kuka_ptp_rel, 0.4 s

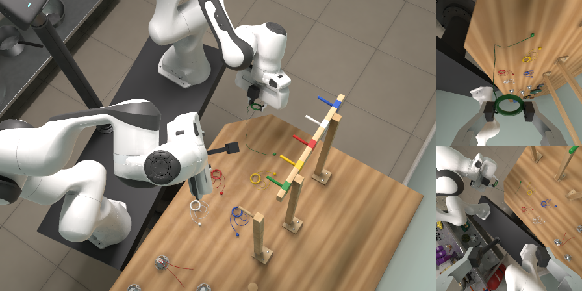R joints 16 -30 -1 112 29 90 -13, 414 -165 1361, 0 51 -86, 51 -74 -44, 73. L joints 39 -25 -21 157 34 41 -116, 421 176 1011, 0 -53 -85, 94 -28 18, 38. Camera 710 -537 2485, -22 33 -92, 91 40 -7

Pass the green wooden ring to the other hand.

R: PTP_REL {A1 4.35, A2 -3.36, A3 -1.63, A4 9.98, A5 10.14, A6 -10.39, A7 -13.48}
R: GRIP(67.0)
L: PTP_REL {A1 3.57, A2 -5.76, A3 -6.29, A4 -1.20, A5 4.47, A6 4.50, A7 -15.00}
L: GRIP(28.4)
